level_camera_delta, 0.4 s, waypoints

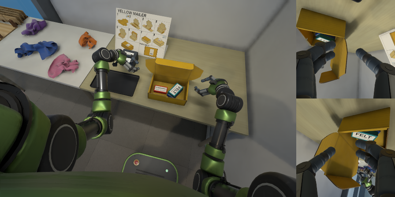R 303 639 445, -35 72 60, -57 34 -75, 40, tips 0 -29 145, 12 28 147, -12 28 146. L -75 652 604, 75 66 2, -3 1 100, 40, tips 0 29 146, 12 -28 146, -12 -28 146. Base. Camera 806, 0 87 49, 100 0 0

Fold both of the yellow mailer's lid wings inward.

R563501560480492539500t500500500i500500500m500500500 L532490518501500498499t500500500i500500501m500501500 B500500500
